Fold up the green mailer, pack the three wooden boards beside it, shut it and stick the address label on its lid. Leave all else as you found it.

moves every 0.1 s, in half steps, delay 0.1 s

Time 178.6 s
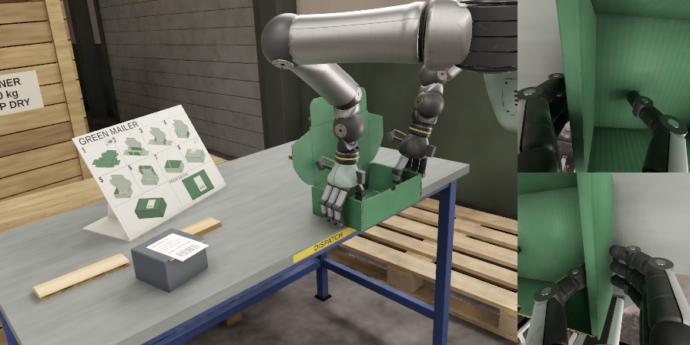C519 R591625566470595496571525565021t500477645i523516645m500516645r477515645e672519595 L544628532495600505578501562061t500541645i523463646m500462647r477463646e511514480

Rt500517494
Ri500496499m500497499r500497499 Lt500492500
R505500504501502498500t500514495i500497499
R498498499508504490500t500505499i500499500m500499500r500499500
R491496496516504480500t500499500i500501500m500501500r500501500 Lt500491499
R489498496522506474500
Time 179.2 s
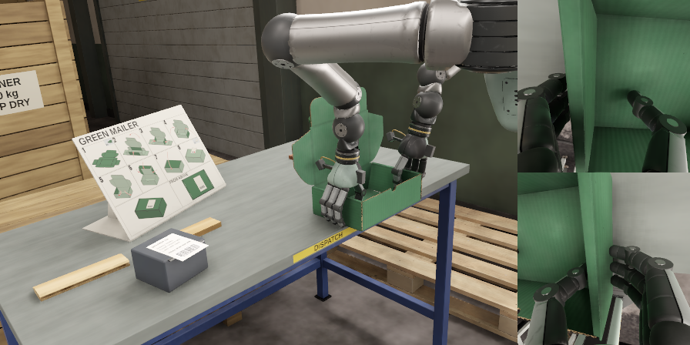C519 R591625566474597500574519565021t500477645i523516645m500516645r477516645e664517594 L544628532495600505578501562060t500540645i523463646m500462647r477463646e512514480

R489502494523506472500t500499500i500501500m500501500r500501500
R489504494522506474500t500499500i500501500m500501500
R489504494522506476500t500497500i500503500m500503500r500503500
R493504495519504477500t500497500
R497504497515504482500t500505498i500500501m500500501r500500501 Lt500495500
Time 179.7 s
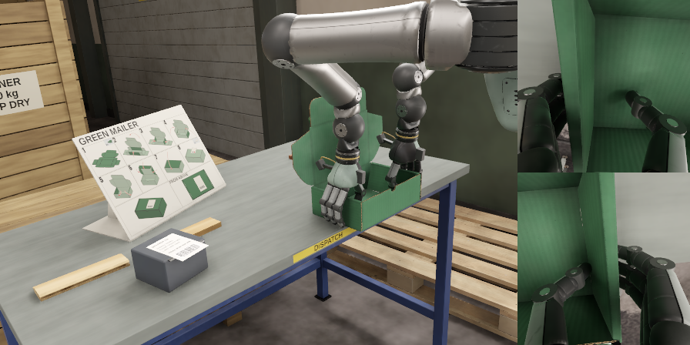C519 R589625566498598520578489561028t500474645i523519646m500519645r477519646e637516586 L544628532495600505578501562057t500538644i523463646m500462647r477463646e512514480

R501502498510502491500t500518495i500493499m500493499r500492499
R503498499t500528489i500487496m500487496r500486496
R504498501501500498500t500529487i500485494m500485494r500484494 Lt500496500
R504498501i500484494m500485494r500484494 Lt500497501
Rt500525488m500486495r500485495
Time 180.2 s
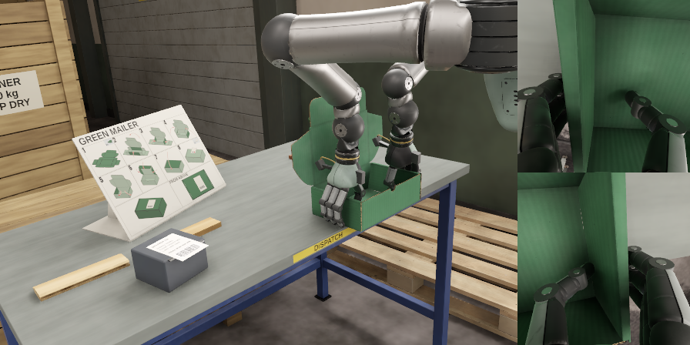C519 R589626566505596526578480560013t500484643i523515645m500515645r477515645e633516583 L544628532495600505578501562057t500537644i523463646m500462647r477463646e512514480

R497496497499500502500t500519491i500486496m500487496r500486495 Lt500498501
R499494497492498510500i500487496m500487496r500487495e528490517 Lt500500501
R501494498485496518500r500486495
R503494499483494522500t500517492i500487495m500487495 Lt500501501
R503494499483494522500i500487495m500487495r500486495 Lt500502501
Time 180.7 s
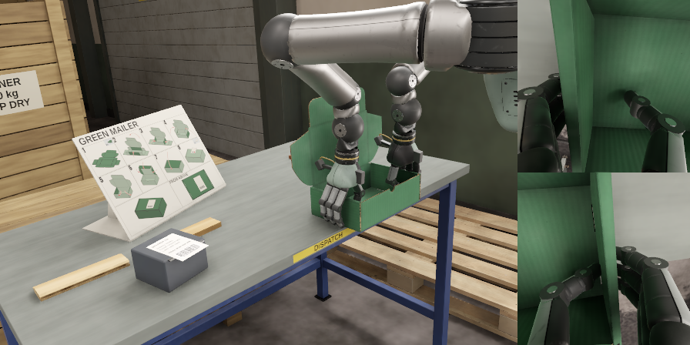C519 R589626566497598519578490562003t500489641i523511645m500511644r477510645e643515588 L544628532495600505578501562056t500536645i523463646m500462647r477463646e511514480

R503494499482496521500 Lt500503501
R503494499482496521500t500520490i500487495m500487495 Lt500504501
R504494500482496521500
R504494500482496521500 Lt500505501
R504494501485496518500 Lt500505501
